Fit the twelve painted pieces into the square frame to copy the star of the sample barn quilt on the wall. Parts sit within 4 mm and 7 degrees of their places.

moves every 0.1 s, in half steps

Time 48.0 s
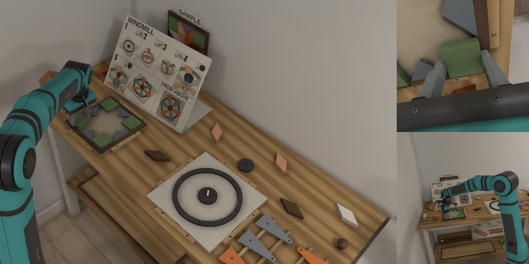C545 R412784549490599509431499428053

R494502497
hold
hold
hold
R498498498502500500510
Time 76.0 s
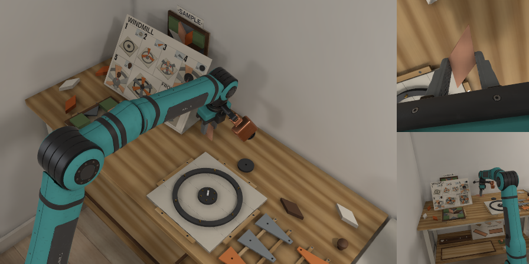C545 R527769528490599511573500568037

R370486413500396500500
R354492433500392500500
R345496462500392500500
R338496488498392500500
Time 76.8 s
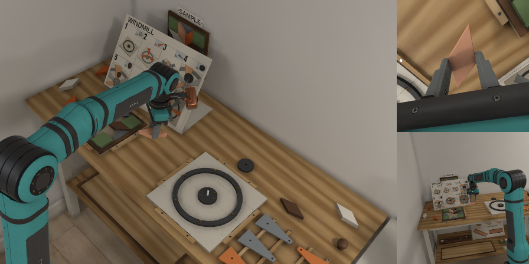C545 R478768523488599494462501592037

R345498559500392502500
R345498561500392502500
R345500561502392502500
R346506557502394502500
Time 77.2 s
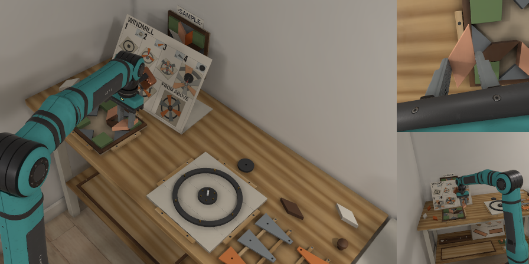C545 R454768532493599488416501554037

R357518546502400502500
R374530534500412502500
R403540520500428502500
R433546511500446502500
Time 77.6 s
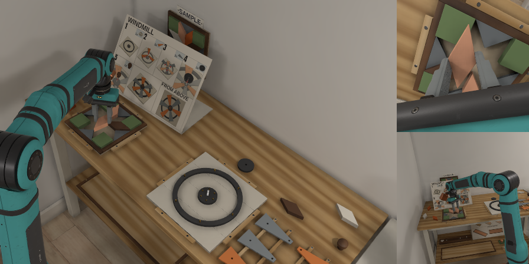C545 R434773538499599485400500508037

R461542504502468500500
R482534500502484500500
R492520499
hold
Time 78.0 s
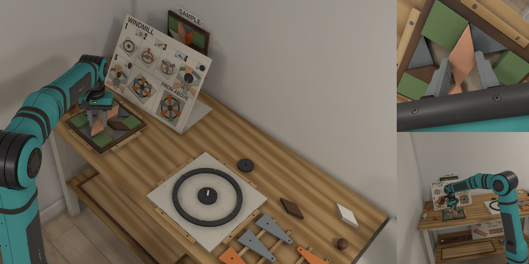C545 R431779538501599486400500497037

hold
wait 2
R500500498
R500504500
R500512500
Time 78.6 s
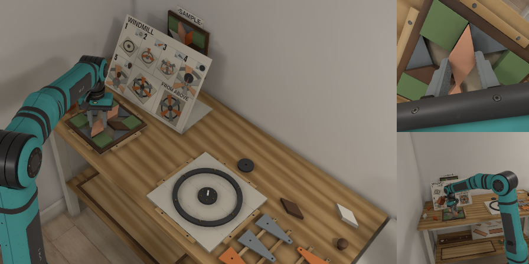C545 R431780538501599486400500497037

R500520498
R500522498
R500518498
R498514498
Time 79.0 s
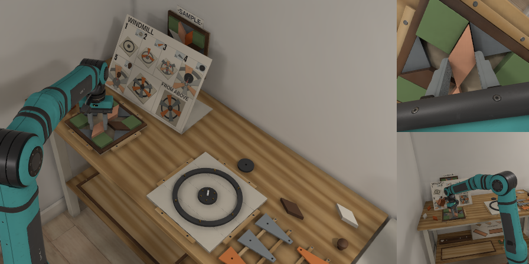C545 R431783539501599486400500498037

R498510496
R499506494
R499502494
hold
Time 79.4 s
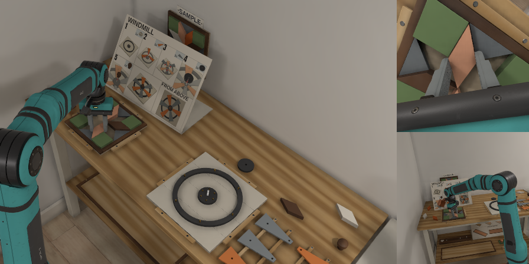C545 R431785538501599486400500498037

hold
hold
R498498498500500500510
R498498498500500500508
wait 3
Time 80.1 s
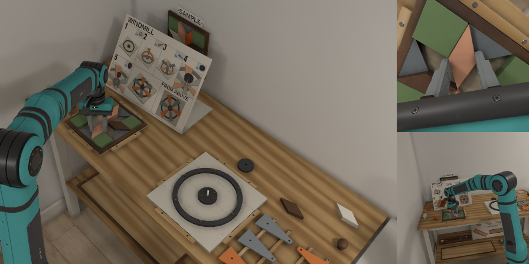C545 R431785538501599486400500498039

hold
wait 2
R500494498
R500484498
R502470496
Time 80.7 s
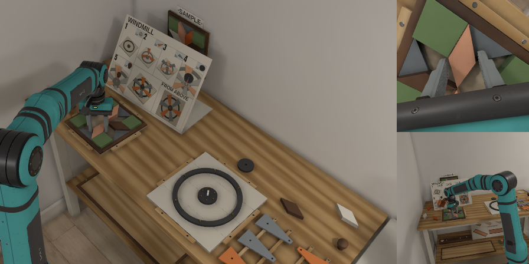C545 R431785538501599486400500498045

R511450491502496500500
R526434485502492500513
R555430473502488500500
R582434460502482500500
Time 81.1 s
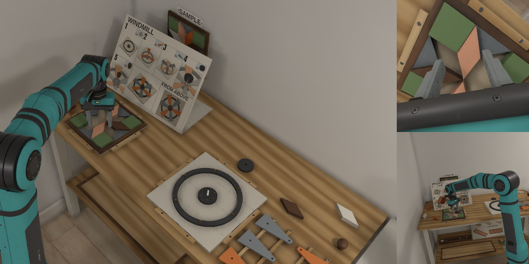C545 R434776536501599487400500494058

R614446445502478500500
R635458435504474500500
R648472429504472500500
R654484425504470500500
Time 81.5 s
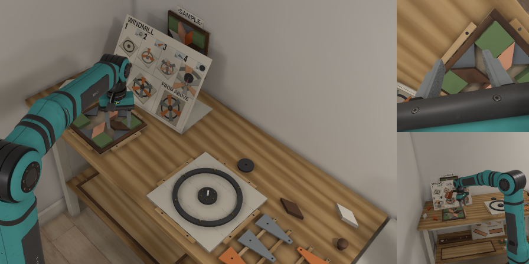C545 R454769527502599489402499481058

R656490423502470498500
R658494424502468498500
R658496424502470498500
R658498426504470500500
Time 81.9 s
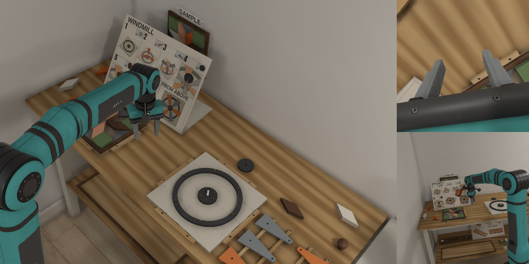C545 R479768516503600491407499464058

R658498424504470500500
R658498424502470500500
R660498424502470498500
R660498424502470498500
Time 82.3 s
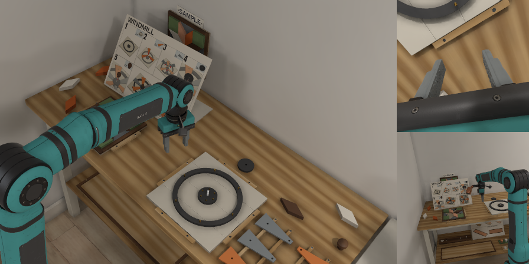C545 R505768504503600494414499449058

R658498424502468500500
R658498426502468500500
R658500426502470500500
R660498426502470500500
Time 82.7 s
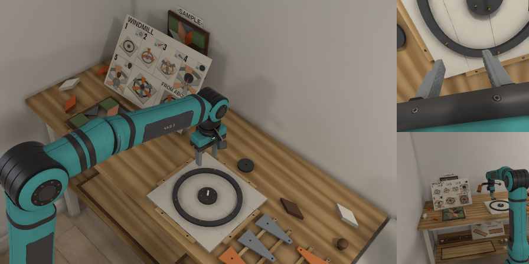C545 R530768493503600496424500435058

R660500426502470500500
R660498426502470500500
R658500426502470500500
R658498426502470500500
